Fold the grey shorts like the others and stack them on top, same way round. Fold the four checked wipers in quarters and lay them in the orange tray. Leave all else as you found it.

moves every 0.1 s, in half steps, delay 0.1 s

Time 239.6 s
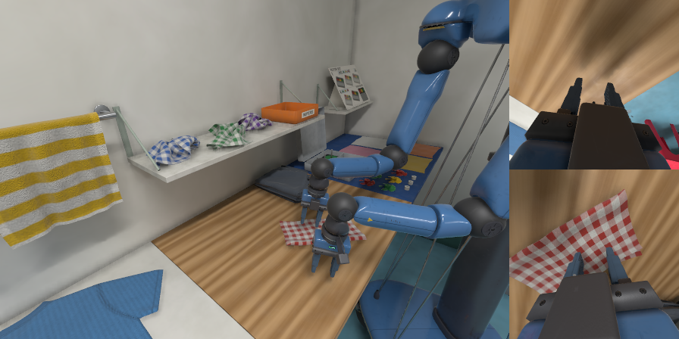C524 R541644438485599499404485523045e625591463 L538644381485599504596516478044e626592368

R473494514495492497500 L479494553505494495500
R475494515495492495500 L479494553507494494500
R473494516493494496500 L481496553507492496500
R473496516493492496500 L481496553507492496500
R473496516495492495500 L479494553509494494500
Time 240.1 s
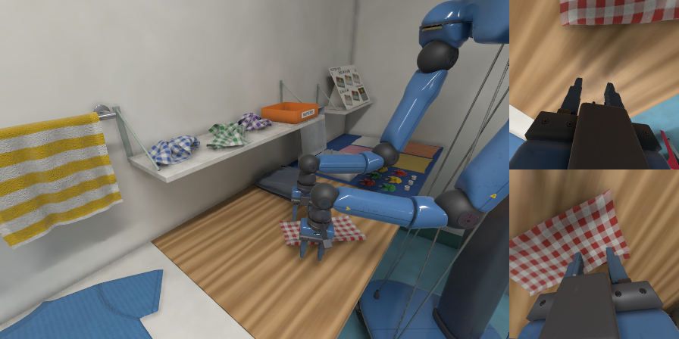C524 R533643442489599492402490517045e618588464 L533643395489599508598512485044e617589373

R475496513493492496500 L480494555509492494500
R475496513493490496500 L479496553509490494500
R475496513493490496500 L481496553509492494500
R473496516490488494500 L482496555511490493500
R475496515490486492500 L482498555512488491500
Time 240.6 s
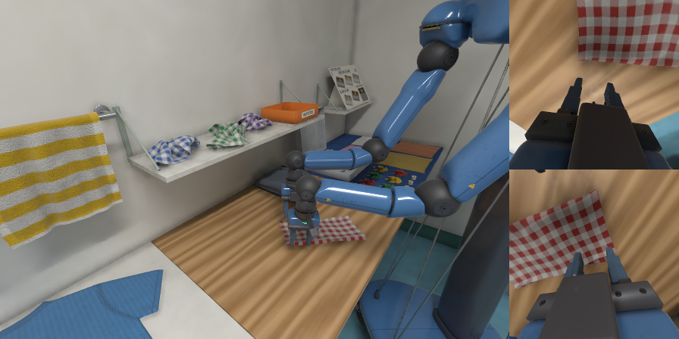C524 R526642446494599485400496508045e608583466 L527642411494599515600507494044e607583378

R476496513487484491500 L481498553513486488500
R482500509485482490500 L487498543515484488500
R489504505485482492500 L491502529515484488500
R496522501492490494500 L497522513511490493500
R502540499498496499500 L501540502
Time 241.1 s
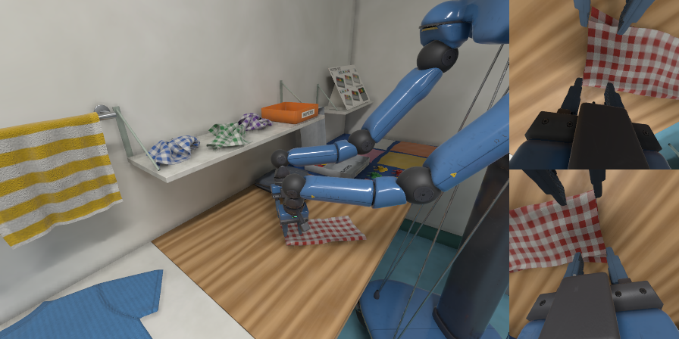C524 R520642449506596472400504492045e595574469 L522642423502596528600496508044e597576382

R502542499 L502544499
R500534500 L500534500
R500522500 L500522500
R500512500 L500512500
R500506500 L500506500
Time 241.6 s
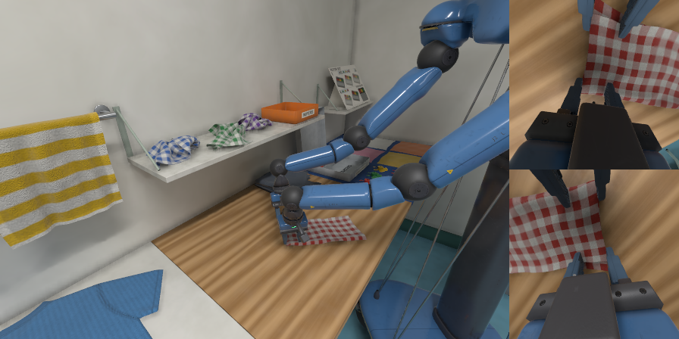C524 R520652449508595471401505490045e591571469 L522652424502596530599495509044e594574383

hold
hold
hold
hold
R500502500
R500504500 L500502500
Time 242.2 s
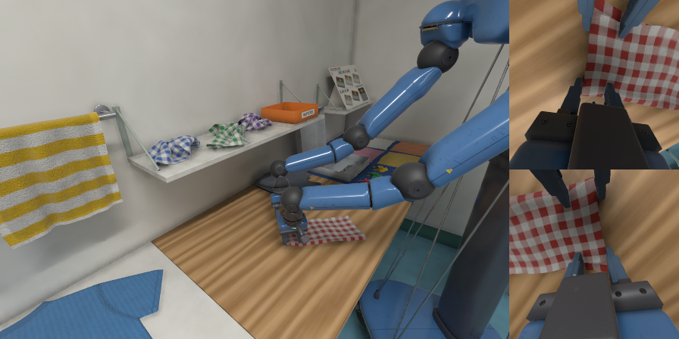C524 R520653449508596471401505490045e591571469 L522653424502596529599495509044e594574383

R500506500 L502504499
R502508499
R502508499 L500502500
R502510501 L498504501
L498504501
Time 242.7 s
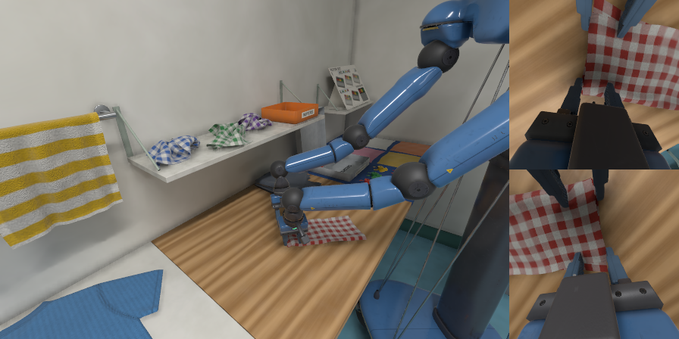C524 R520654449507596471401504490044e590570469 L523653424502596529599495509044e593573383

R502508499
R504508501499502498490 L500506500499500498490
R506508500499500498490 L504506499499500498490
R508508500501500498490 L506506500500500500490
R511508501 L508504500
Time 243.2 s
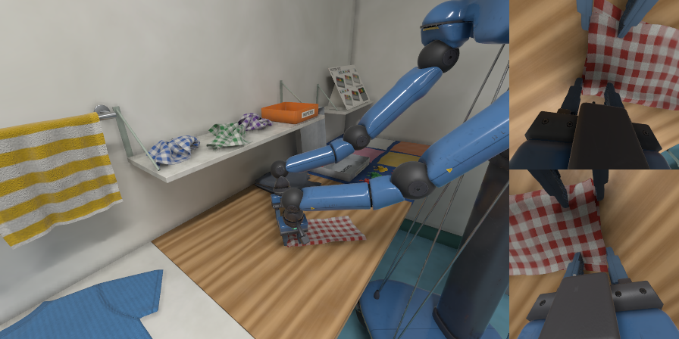C524 R520654449506595471401504491044e591571469 L523653424502596529599495509044e594573383

R513508501499500496490 L510504499499500498490
R513508501 L509506502
R513508501499500498490 L509506502499500498492
R513508501501500498490 L509506502
R513508501501500498490 L508506500501500498493
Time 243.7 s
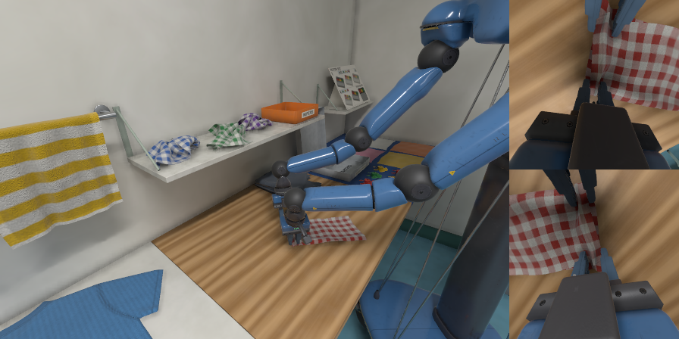C524 R521654449506595471400504491025e593573470 L524654424502596529599496509017e596575383

R513508501499500498490 L510506499
R513510501499500498490 L512508499499500498496
R511510501 L510508499
R511508501501500496492 L508506500
R511508503501500496492 L510508499
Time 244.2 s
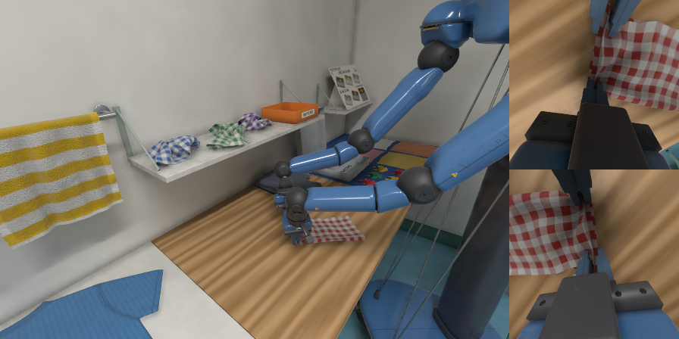C524 R523654449506596471400504491015e596575470 L526654424502595530599495509005e598577382

R511510501499500498492
R509508502499500498495
hold
hold
R504510501
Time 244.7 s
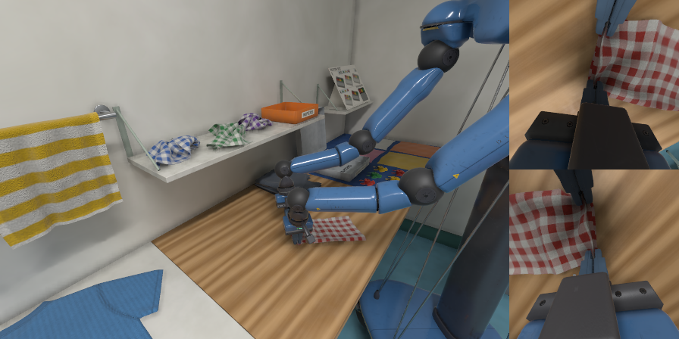C524 R525654449507595471401504490004e597576470 L527654424502595530599495509005e599578382

hold
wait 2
R504506501 L506504498
R506500500500500500500 L506500498500500500500
R508488500 L508488498499500502500
R508476500501500502500 L510476497
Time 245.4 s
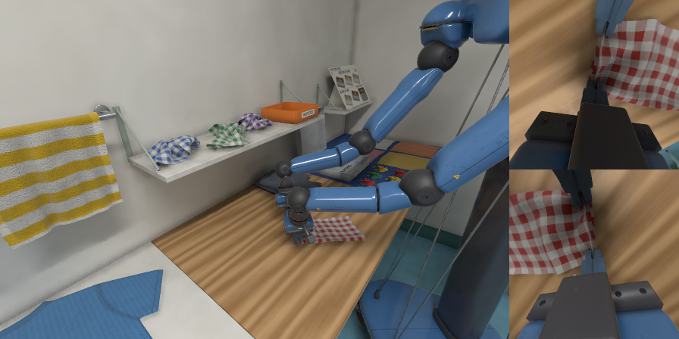C524 R525654449507595471401504490004e598577470 L527653424502595530599495509005e600578382

R513464501501500504500 L514466498499500504495
R519458501500500506500 L518458499500500506500
R523456500500500506500 L525456500500498506500
R527458499500500506500 L527458499500500506500
R529460500500500506500 L529462498500500506500
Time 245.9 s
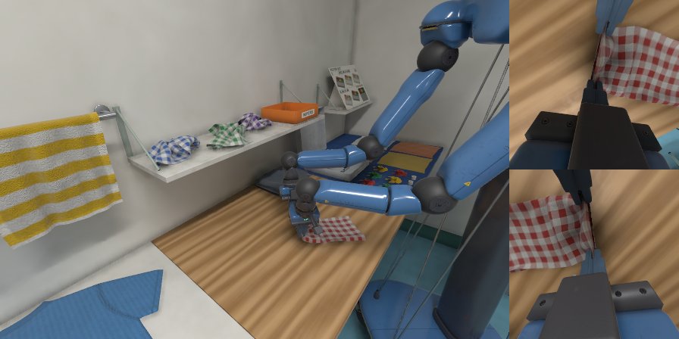C524 R529644449503596471400500491004e607583470 L532644424497596529600500510003e608584380

R533462499500500506500 L531462500500500506500
R535464501500500506500 L535464501500500506500
R539468500500500506500 L538470502498500507500
R543478499500500506500 L542478503498500507500
R546488500498500509500 L546486502500500506500
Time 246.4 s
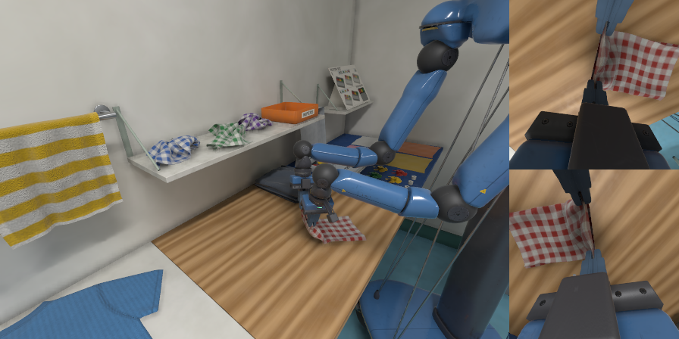C524 R538634449496595471401493491004e620589471 L541634424490595528599507510003e620589378

R548494500498500509500 L548496502500500508500
R549498499500500506500 L548500502498500509500
R549502499500500506500 L551500503500500506500
R549504499500498506500 L550502501500500506500
R549504499500498506500 L548504502500500508500
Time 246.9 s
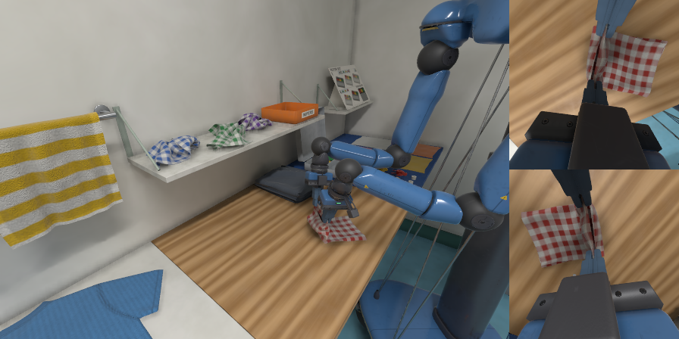C524 R553632449488595470402485491004e640594472 L556632425483595528598515510003e636594372

R550504501498500509500 L549504503500500508500
R548512500498500509500 L546512502498500509500
R543520499500500506500 L544520503500500506500
R539528500500500506500 L540528502500502506500
R535534501500500506500 L535534501500502506500
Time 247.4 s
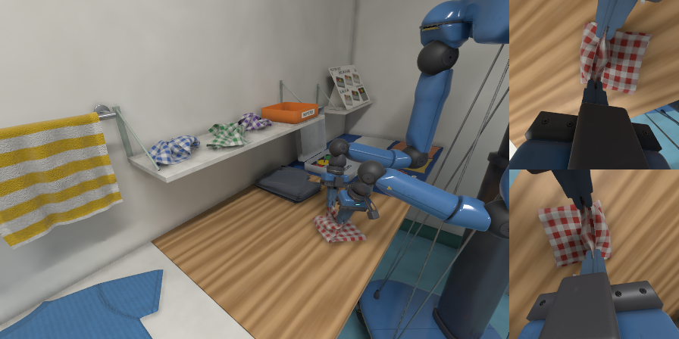C524 R565635449482593469403478491004e654595473 L568635426477593527597522510003e647595367

R534538501500500506500 L534538501500500506500
R531538500500500506500 L532538502500500506500
R529540500500500506500 L527540501500500506500
R525540500500500506500 L525540500500500506500
R518534499499500504500 L519534501500500506500
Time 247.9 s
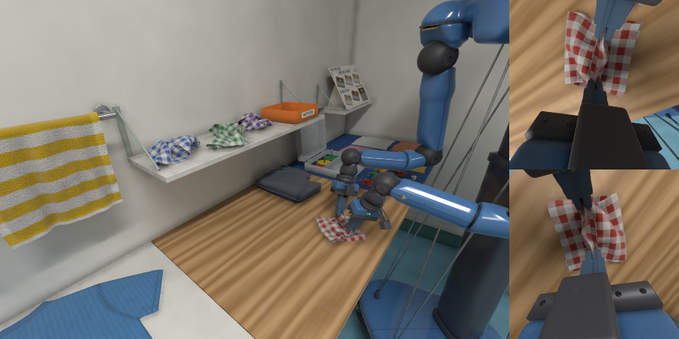C524 R574645449476592469404472491004e668594474 L577645426471592526596527509003e656595361

R513526501499500504500 L513526501
R506520500 L506518500501500502500
R504512499 L504512499
L502506499
hold
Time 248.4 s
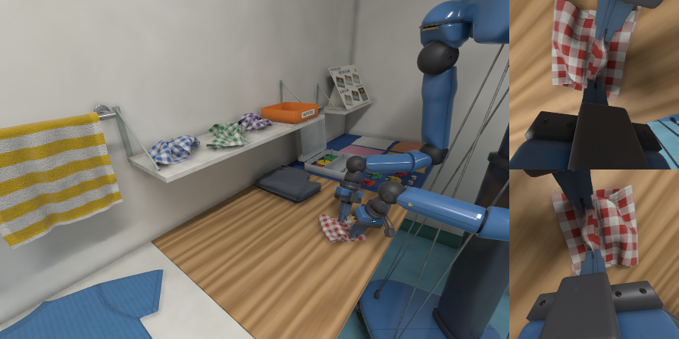C524 R578652449473591468405469491003e673593474 L580652426468591526595531509003e658595358

hold
hold
R504500501 L504500501
R509498502 L508498500
R509496502 L511496501
R509496502500500500517 L511496501500500500517
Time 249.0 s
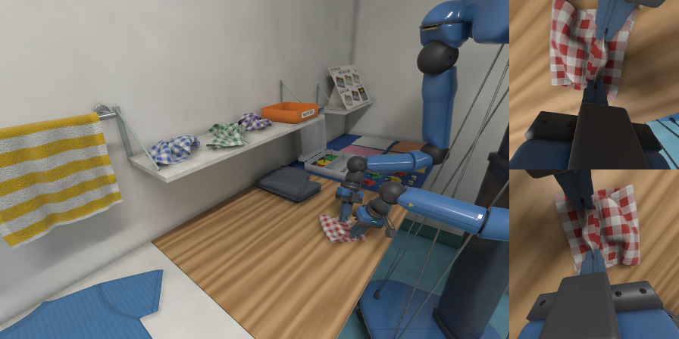C524 R579652449474591468405469491003e674593474 L581652426468591526595531509003e659595357

hold
hold
hold
hold
hold
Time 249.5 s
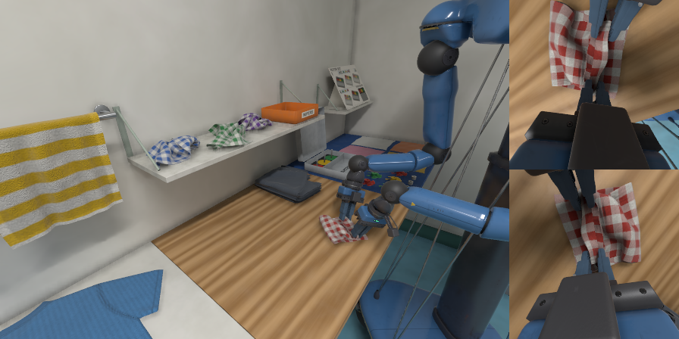C524 R580651449474591468405469491020e675593474 L582651426468591526595531509017e659595356

hold
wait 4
R502500499499500498500 L502502499499500498500
R504502499501500496500 L504502501500500494500
R506504500501500489500 L507504502501500489500
R511506501502500483500 L511506501502500483500
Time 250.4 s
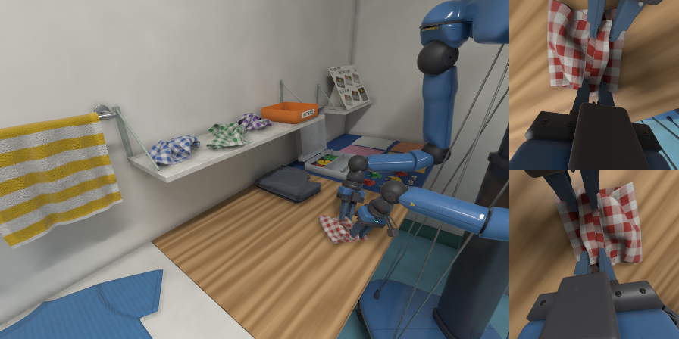C524 R580652449475591468405471491020e674593474 L583652427470592526595528509020e659595357

R517506502503500479500 L519506501501500479500
R526506503502500477500 L525506501503500479500
R534504503502500483500 L532504502502500483500
R538502502501500487500 L538502502501500487500
R538498502500500492500 L538498504500500492500
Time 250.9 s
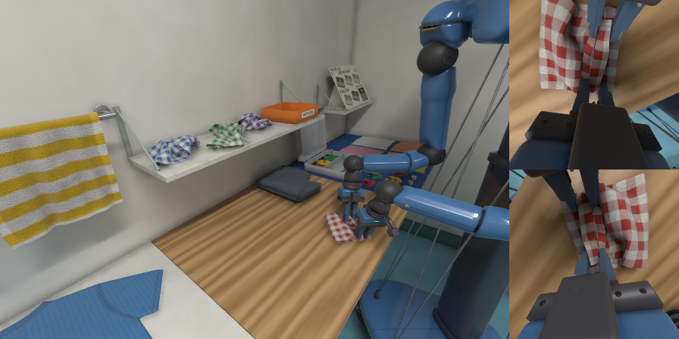C524 R586653450492595470401488491020e671594474 L588653427486595528599512510020e657595359

R534492503501500496504 L534492503500500494504
R526480503 L525480501
R517472502499500498508 L517470502500500500508
R508468500501500496500 L509468502501500498500
R500466500500500494504 L500466500500500494504
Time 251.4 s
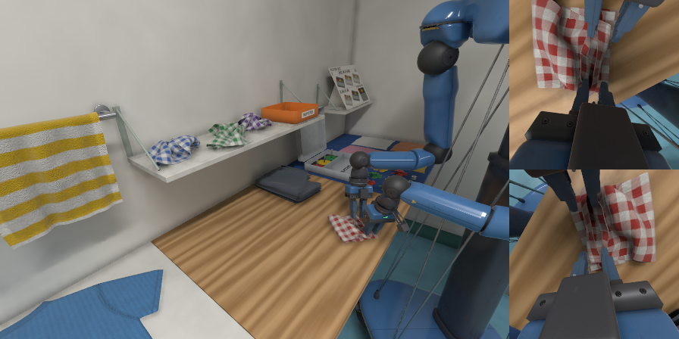C524 R594649451496595470401493491028e676593474 L596649428490595528599507510028e660595356

R494466500500500494500 L492466500500500492500
R489468499500500494500 L489470499500500494500
R487474499500500494500 L489476499501500496500
R489482499 L489480499501500496500
R491488498499500498500 L492486500
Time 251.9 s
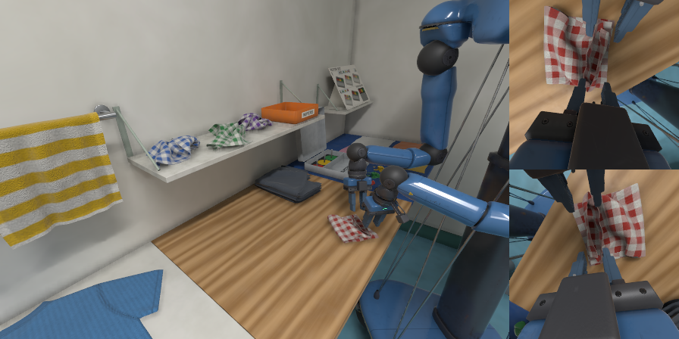C524 R592640451502596471400499491032e670594474 L594640428496596529599501510032e657595359

R496492499499500498503 L494492500499500498503
R498496501
hold
hold
hold
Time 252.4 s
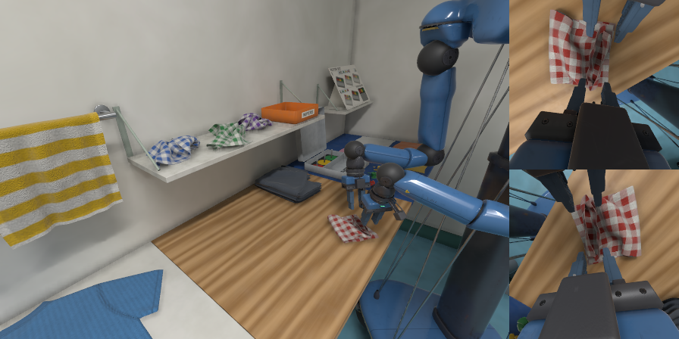C524 R591639450503596471400500491035e668594474 L593639428497596529599500510034e656595360

hold
hold
R496500499500500500497 L496500499
R490500501500498500492 L491500498500500500492
R480500501 L482500496
R472502503501498498486 L474500495500498500483
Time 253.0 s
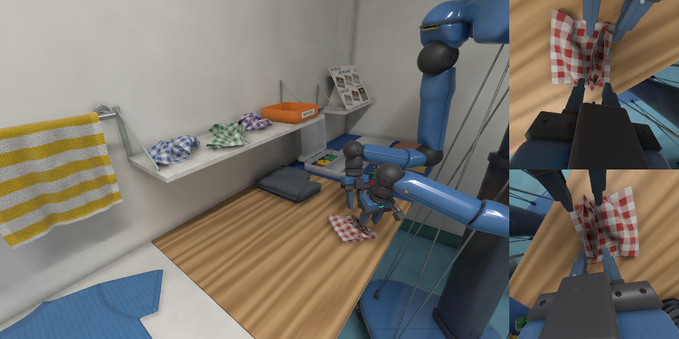C524 R589639451503596471401500490027e667594474 L592639427497596529600500510035e655595361

R462504504 L465502493
R455508504499498498483 L460508490499498498482
R454516504499496498500 L458518491501496496500
R460526505501496498500 L465528493501496496500
R478538502 L480538495
